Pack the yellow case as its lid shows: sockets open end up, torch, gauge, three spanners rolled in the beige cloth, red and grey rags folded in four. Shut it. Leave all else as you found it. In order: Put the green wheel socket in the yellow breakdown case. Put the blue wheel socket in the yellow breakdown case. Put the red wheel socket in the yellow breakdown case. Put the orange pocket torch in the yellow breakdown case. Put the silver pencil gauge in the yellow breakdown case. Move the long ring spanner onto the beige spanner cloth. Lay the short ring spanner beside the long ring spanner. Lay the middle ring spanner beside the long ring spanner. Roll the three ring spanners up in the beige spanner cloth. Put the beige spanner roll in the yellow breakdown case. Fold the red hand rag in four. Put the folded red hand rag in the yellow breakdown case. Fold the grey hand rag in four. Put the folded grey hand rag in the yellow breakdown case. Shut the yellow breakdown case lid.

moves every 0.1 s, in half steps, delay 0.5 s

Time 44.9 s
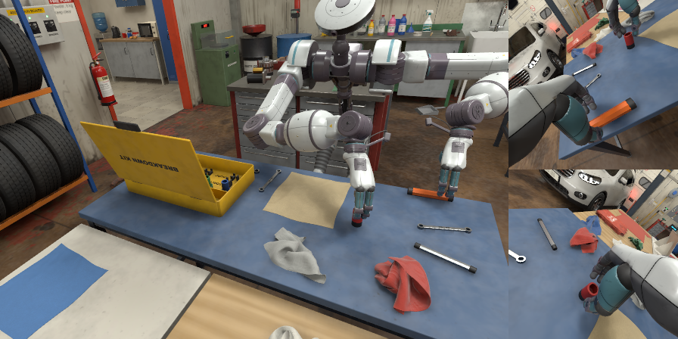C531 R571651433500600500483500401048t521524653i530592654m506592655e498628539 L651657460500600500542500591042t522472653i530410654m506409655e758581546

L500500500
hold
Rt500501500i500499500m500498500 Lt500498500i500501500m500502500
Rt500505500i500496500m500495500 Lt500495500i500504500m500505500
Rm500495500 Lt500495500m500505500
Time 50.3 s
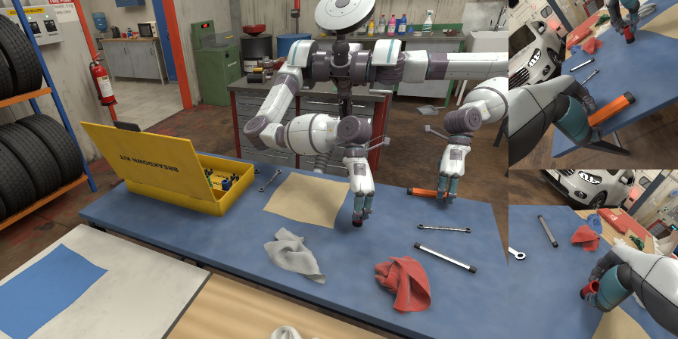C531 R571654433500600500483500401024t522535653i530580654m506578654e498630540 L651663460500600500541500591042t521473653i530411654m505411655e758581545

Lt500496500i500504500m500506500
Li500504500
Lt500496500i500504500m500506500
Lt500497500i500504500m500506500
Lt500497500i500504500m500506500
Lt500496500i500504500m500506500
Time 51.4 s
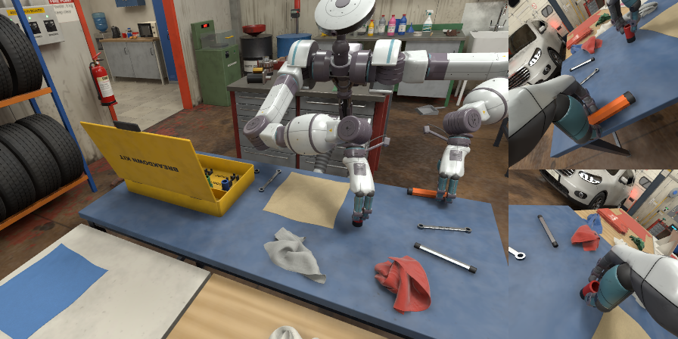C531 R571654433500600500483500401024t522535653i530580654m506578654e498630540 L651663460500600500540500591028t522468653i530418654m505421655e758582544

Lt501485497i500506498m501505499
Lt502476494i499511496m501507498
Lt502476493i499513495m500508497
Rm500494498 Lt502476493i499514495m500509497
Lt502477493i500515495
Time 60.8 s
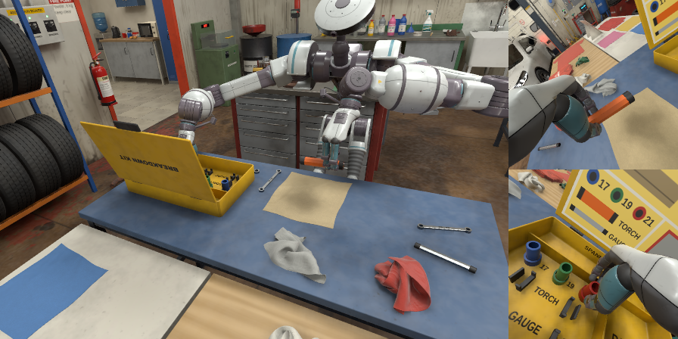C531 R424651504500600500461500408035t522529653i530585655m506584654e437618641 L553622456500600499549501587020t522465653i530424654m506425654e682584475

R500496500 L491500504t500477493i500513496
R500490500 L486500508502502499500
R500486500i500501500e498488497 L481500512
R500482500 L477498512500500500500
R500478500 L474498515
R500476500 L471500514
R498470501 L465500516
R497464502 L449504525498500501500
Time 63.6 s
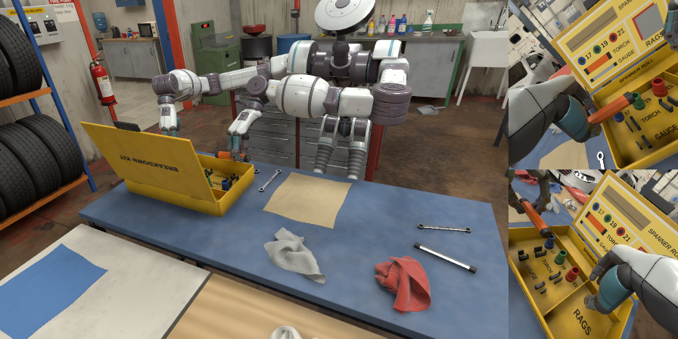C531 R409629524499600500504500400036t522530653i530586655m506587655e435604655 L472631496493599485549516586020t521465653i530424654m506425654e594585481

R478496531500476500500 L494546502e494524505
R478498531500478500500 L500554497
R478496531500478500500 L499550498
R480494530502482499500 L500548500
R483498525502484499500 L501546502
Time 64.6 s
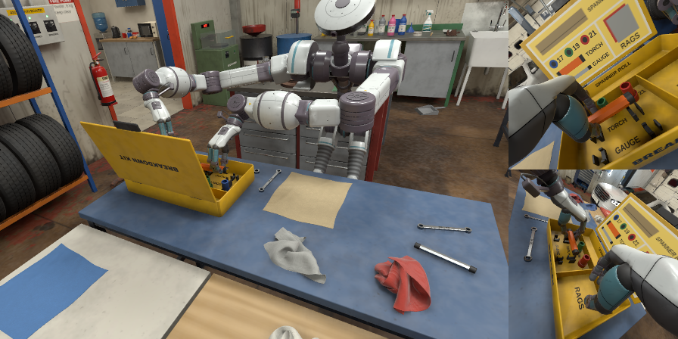C531 R398628541500600499542499409036t522530653i530586655m506587655e435603657 L455650504491598481549521585020t521465653i530424654m506425654e580596490

hold
L499500498501500502500
L499502498
L499504498501500502500
L499506498501500502500
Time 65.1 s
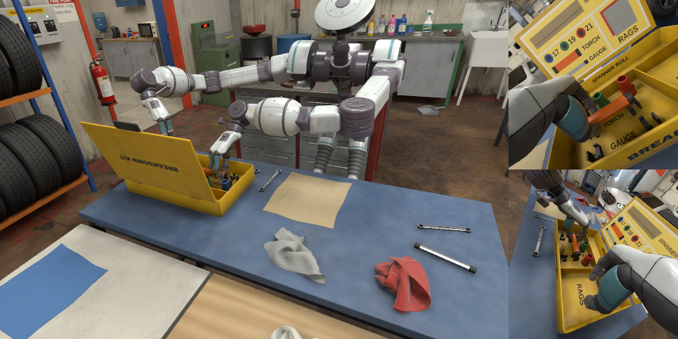C531 R397627543500600500546500411036t522530653i530586655m506587655e435603656 L456654504491598481549521585020t521465653i530424654m506425654e581600490

L500508497
L502510499
L500508500
L498506501
L500504500
L500504500
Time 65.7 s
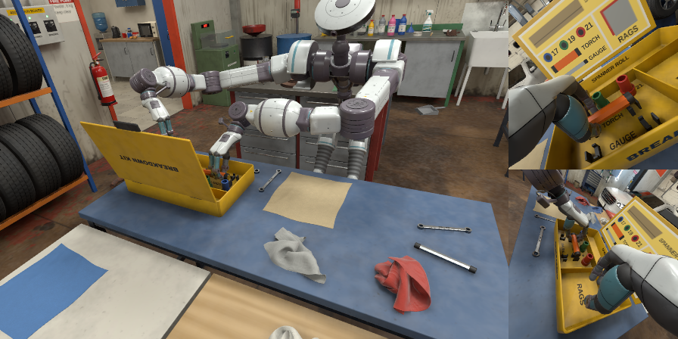C531 R397627543500600500546500411036t522530653i530586655m506587655e435603656 L455655503490598482549520585020t521465653i530424654m506425654e581601490

hold
hold
Lt502477494
Lt501488497i500507498m500505498
Lt499500500i500501500m500501500
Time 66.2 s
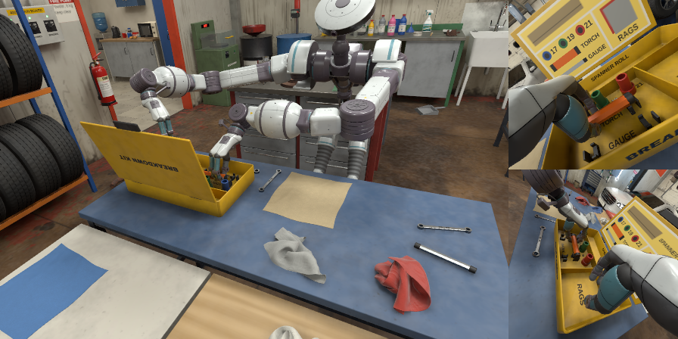C531 R397627543500600500546500411036t522530653i530586655m506587655e435603656 L455656503490598482549521585020t521465653i530424654m506425654e581602490

L501502502t500501500i500499500m500499500
Li500499500
L500500500i500499500m500499500
Lt500500499i500499500m500499500
Lt500504499i500494499m500494500
Lt500505500i500493500m500491501
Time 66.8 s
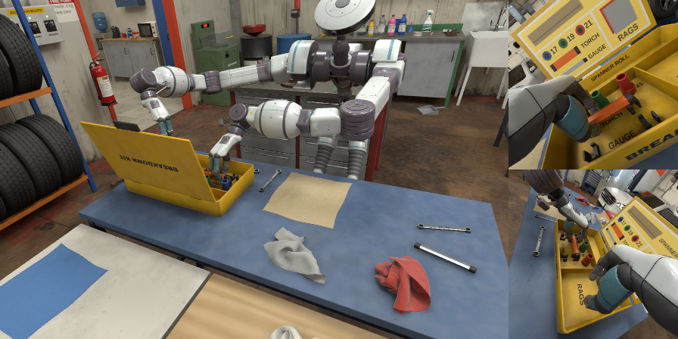C531 R397627543500600500546500411036t522530653i530586655m506587655e435603656 L455656503490598482549521585021t521466653i530424655m505425653e581602490

Lt500503500
Lt500500501
Lt500498500m500499500
L500498500
L501494502
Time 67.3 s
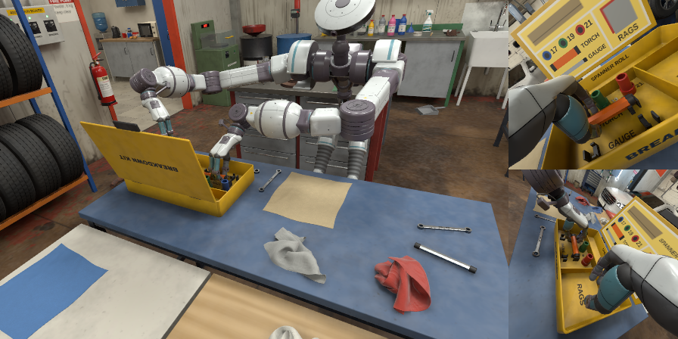C531 R397627543500600500546500411036t522530653i530586655m506587655e435603656 L455656503490598482549521585029t521469653i530419654m505420654e581602490

L501484502
L502474503
L504462502e499474496
L507450502
L513434498
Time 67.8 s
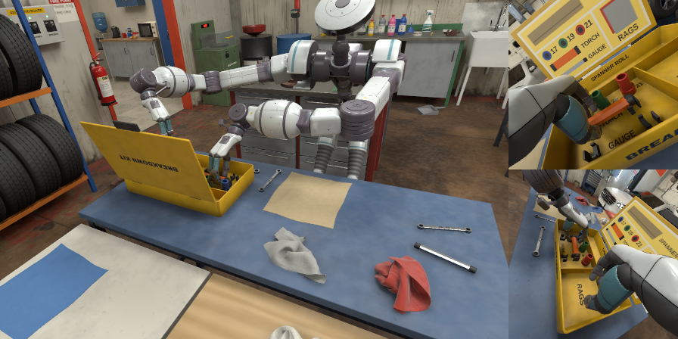C531 R397627543500600500546500411036t522530653i530586655m506587655e435603656 L455656503490598482549520585034t521470653i530415655m505415654e581602490

L524420495e522460483
L540422480503502498500e538458474
L560440463506502495500e558464464
L577462446508504494500e579480456
L588472437511504494500e595488454
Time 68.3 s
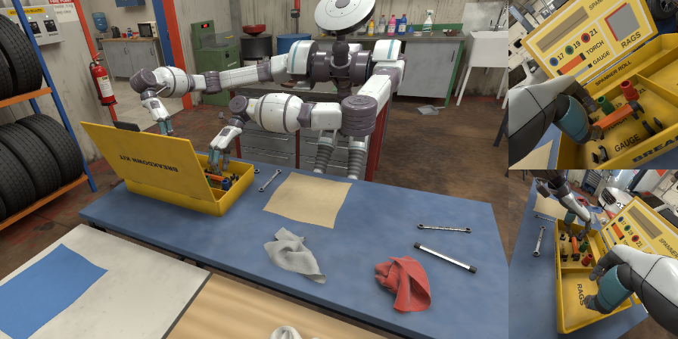C531 R397628543500600500546500411036t522530653i530586655m506587655e435603656 L457645504489598482549521585034t521469653i530415655m505415654e583596488

L594478432512506493500e601492458
L595480430511506492500e606492461
L594482432511506492500e605494467
L594482432511504492500e600494473
L594484432510504493500e599494479
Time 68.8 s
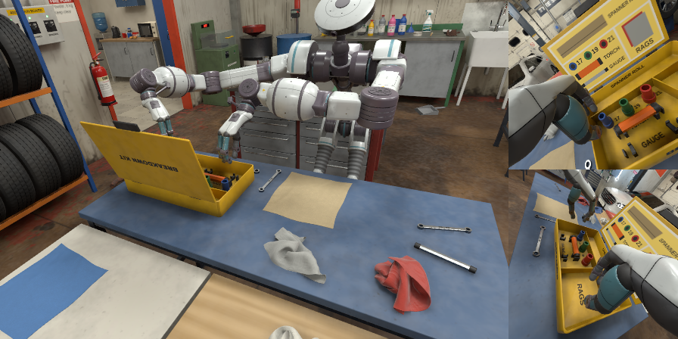C531 R397628543500600500546500411036t522530653i530586655m506587655e435603656 L470632496492599486551516584034t521469653i530415655m505415654e594589482

L594488432508506494500e604496482
L594492432506506495500e605498487
L595500434505504496500e608504492
L597506436502504499500e608508497
L597506436500506500500e611508502
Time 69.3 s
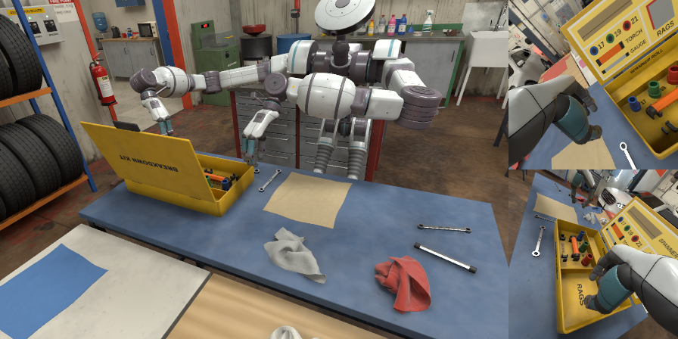C531 R397628543500600500546500411036t522530653i530586655m506587655e435603656 L497627477498600497556504583034t521469653i530415655m505415654e625587471

L597510436500506500500e605510507
L597508433502506499500e606508511
L597508436502506499500e599506516
L597508436500504500500e597506520
L597508436500504500500e592504524
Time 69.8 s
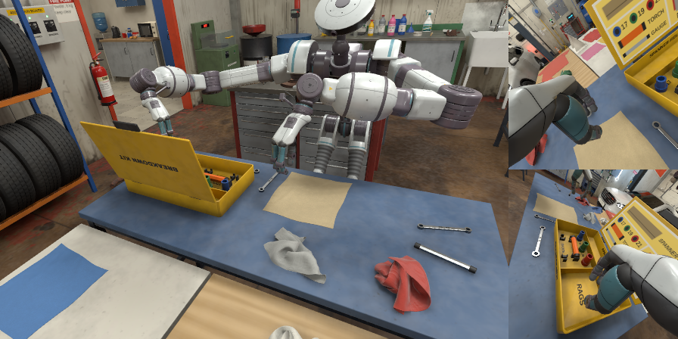C531 R397627543500600500546500411036t522530653i530586655m506587655e435603656 L519626462500600500560500580034t521469653i530415655m505415654e647587469

L597508436500506500500e592504526
L597506436500506500500e586504528
L597510436500506500500e576504528
L597508436500506500500e575502531
L598508434e568502532
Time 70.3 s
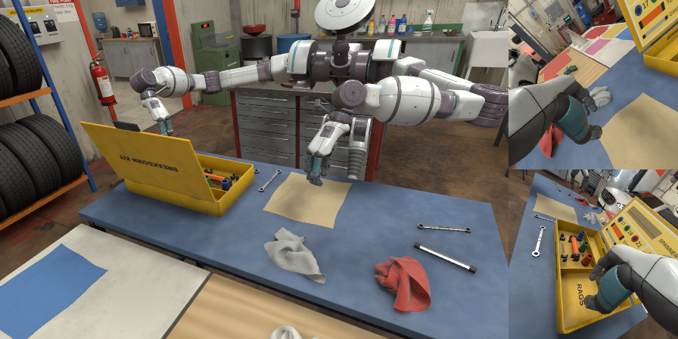C531 R397627543500600500546500411036t522530653i530586655m506587655e435603656 L547629444500600500564500577034t521469653i530415655m505415654e679590474

L597508436500504500500e563498531
L597508436500506500500
L597508436500506500500
L595508434500506500500
L589514439
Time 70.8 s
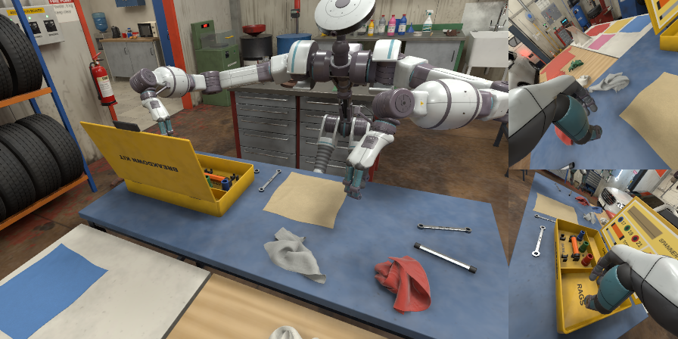C531 R397627543500600500546500411036t522530653i530586655m506587655e435603656 L571631427500600500568500573034t521469653i530415655m505415654e699591482

L582522446499504498500e530502520
L568530454e526502518
L556538461e521502514
L546548468
L545548469
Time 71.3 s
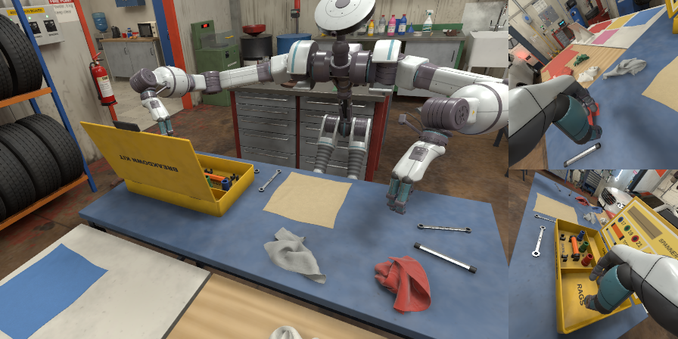C531 R397627543500600500546500411036t522530653i530586655m506587655e435603656 L593633412499600500571500570034t521469653i530415655m505415654e710591488

L543548471
L541546472
L534538475
L524528485
L511514492
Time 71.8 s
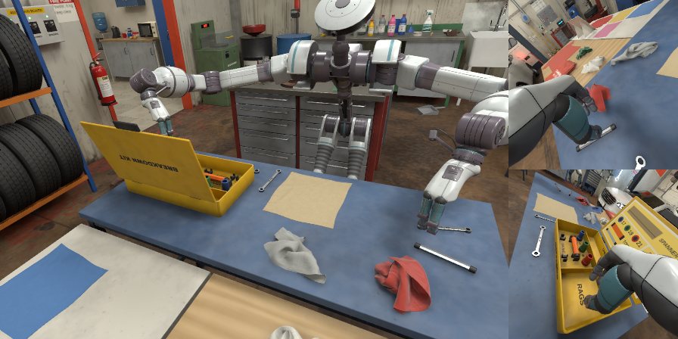C531 R397628543500600500546500411036t522530653i530586655m506587655e435603656 L609642402500600500572500569034t521469653i530415655m505415654e716592492

L505506496
hold
hold
hold
L499508498
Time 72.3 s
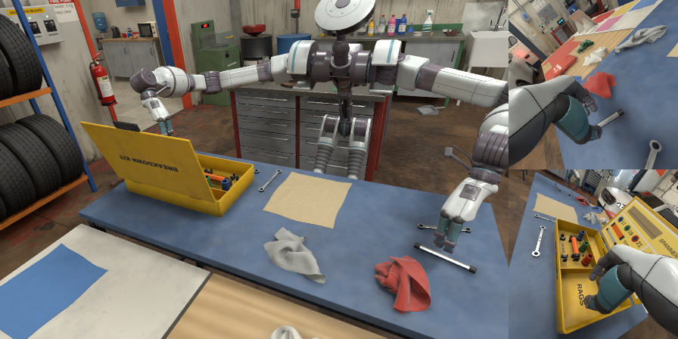C531 R397627543500600500546500411036t522530653i530586655m506587655e435603656 L618651396500600500572500569034t521469653i530415655m505415654e718596493

L498516497
L497528492500498500500
L497534490
L496534491500498500500
L498530494500498500500
L499526498
L502522499
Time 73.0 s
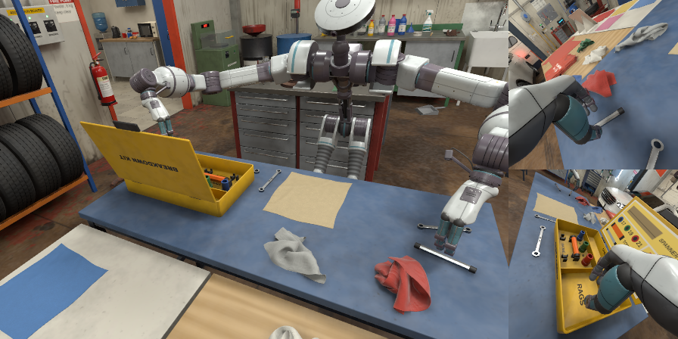C531 R397627543500600500546500411036t522530653i530586655m506587655e435603656 L618653395500600500572500569034t521469653i530415655m505415654e718596493

L500516500
L500512500
L500508500
hold
hold
